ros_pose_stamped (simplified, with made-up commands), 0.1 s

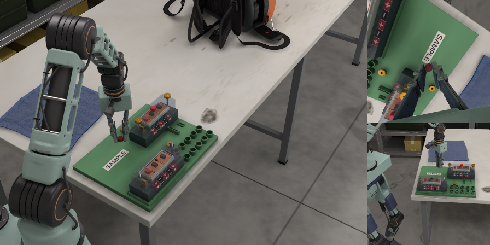R 375 343 951, 1 0 -100, -92 39 -1, 18. Base. Camera -101 -791 2066, 40 64 -66, 84 -54 0
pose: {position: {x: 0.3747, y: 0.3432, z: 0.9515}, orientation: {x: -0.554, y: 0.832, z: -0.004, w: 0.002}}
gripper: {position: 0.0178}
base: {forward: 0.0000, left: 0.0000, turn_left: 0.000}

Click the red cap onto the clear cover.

pose: {position: {x: 0.3821, y: 0.3114, z: 0.9685}, orientation: {x: -0.616, y: 0.788, z: -0.004, w: 0.003}}
gripper: {position: 0.0082}
base: {forward: 0.0001, left: 0.0001, turn_left: 0.000}
